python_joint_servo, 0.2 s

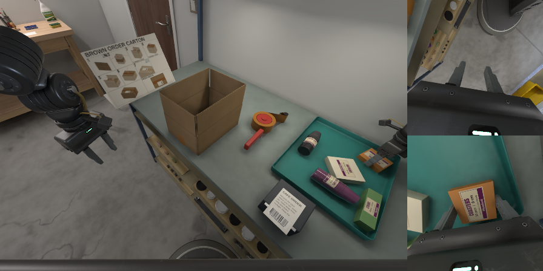R joints 94 58 -129 41 -67 27 -126, 476 -716 871, 0 0 -100, 41 -91 0, 83. L joints 123 50 -115 132 -72 20 56, 397 297 1032, -5 -9 -99, -91 42 1, 44. Torso joints 736. Base. Head 0 49. Camera 128 0 1429, 65 0 -76, 0 -100 0
right.servo_j([1.638, 1.017, -2.246, 0.722, -1.164, 0.475, -2.206])
right.gripper.move(0.083)
left.servo_j([2.150, 0.876, -2.009, 2.301, -1.259, 0.347, 0.973])
left.gripper.move(0.044)
torso.move(0.736)
base.move(0.000, 0.000, 0.000)
head.move(-0.001, 0.861)

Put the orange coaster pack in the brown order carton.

right.servo_j([1.695, 1.028, -2.255, 0.743, -1.208, 0.460, -2.221])
right.gripper.move(0.075)
left.servo_j([2.150, 0.878, -2.009, 2.303, -1.259, 0.347, 0.973])
